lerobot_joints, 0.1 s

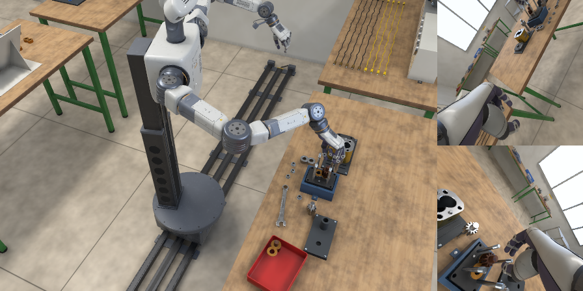R joints 82 34 -85 73 46 -74 48, 722 -268 196, -3 -25 -97, 99 -15 0, 19, tips 15 30 124, 24 64 125, 7 64 126, -10 40 66, -21 39 60. L joints 33 97 -43 108 104 -40 -35, 478 465 217, 15 15 -98, -78 62 -2, 19, tips 15 -23 124, 15 -71 125, 7 -44 74, -10 -41 66, -21 -40 59. Torso joints 815. Base. Camera 497 -1351 1372, -14 67 -73, 98 18 -3
{"right_j1.pos": 82.0, "right_j2.pos": 34.3, "right_j3.pos": -84.5, "right_j4.pos": 72.9, "right_j5.pos": 46.2, "right_j6.pos": -73.8, "right_j7.pos": 47.7, "right_grip.pos": 20, "right_thumb_x.pos": 15.2, "right_thumb_y.pos": 29.9, "right_thumb_z.pos": 124.4, "right_index_x.pos": 23.8, "right_index_y.pos": 63.8, "right_index_z.pos": 125.4, "right_middle_x.pos": 6.6, "right_middle_y.pos": 63.6, "right_middle_z.pos": 125.6, "right_ring_x.pos": -9.7, "right_ring_y.pos": 40.1, "right_ring_z.pos": 65.9, "right_little_x.pos": -21.4, "right_little_y.pos": 39.2, "right_little_z.pos": 59.5, "left_j1.pos": 33.4, "left_j2.pos": 97.2, "left_j3.pos": -43.0, "left_j4.pos": 107.7, "left_j5.pos": 103.6, "left_j6.pos": -40.3, "left_j7.pos": -34.9, "left_grip.pos": 20, "left_thumb_x.pos": 14.7, "left_thumb_y.pos": -23.2, "left_thumb_z.pos": 124.2, "left_index_x.pos": 15.0, "left_index_y.pos": -70.7, "left_index_z.pos": 125.4, "left_middle_x.pos": 6.6, "left_middle_y.pos": -43.8, "left_middle_z.pos": 74.1, "left_ring_x.pos": -9.6, "left_ring_y.pos": -40.5, "left_ring_z.pos": 65.7, "left_little_x.pos": -21.0, "left_little_y.pos": -39.5, "left_little_z.pos": 59.2, "t1.pos": 814.9, "forward.pos": 0.0, "left.pos": 0.0, "turn_left.pos": 0.0}

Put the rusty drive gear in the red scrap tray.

{"right_j1.pos": 81.3, "right_j2.pos": 34.2, "right_j3.pos": -84.7, "right_j4.pos": 72.6, "right_j5.pos": 45.7, "right_j6.pos": -73.1, "right_j7.pos": 48.1, "right_grip.pos": 19, "right_thumb_x.pos": 15.3, "right_thumb_y.pos": 29.8, "right_thumb_z.pos": 124.9, "right_index_x.pos": 23.8, "right_index_y.pos": 64.6, "right_index_z.pos": 125.4, "right_middle_x.pos": 6.6, "right_middle_y.pos": 63.5, "right_middle_z.pos": 125.6, "right_ring_x.pos": -9.8, "right_ring_y.pos": 40.2, "right_ring_z.pos": 65.7, "right_little_x.pos": -21.3, "right_little_y.pos": 39.3, "right_little_z.pos": 59.5, "left_j1.pos": 33.4, "left_j2.pos": 97.2, "left_j3.pos": -43.0, "left_j4.pos": 107.7, "left_j5.pos": 103.5, "left_j6.pos": -40.4, "left_j7.pos": -34.9, "left_grip.pos": 20, "left_thumb_x.pos": 14.9, "left_thumb_y.pos": -23.7, "left_thumb_z.pos": 124.2, "left_index_x.pos": 15.0, "left_index_y.pos": -70.5, "left_index_z.pos": 125.4, "left_middle_x.pos": 6.6, "left_middle_y.pos": -43.9, "left_middle_z.pos": 74.4, "left_ring_x.pos": -9.6, "left_ring_y.pos": -40.5, "left_ring_z.pos": 65.7, "left_little_x.pos": -21.7, "left_little_y.pos": -39.5, "left_little_z.pos": 59.1, "t1.pos": 814.8, "forward.pos": 0.0, "left.pos": 0.0, "turn_left.pos": 0.0}
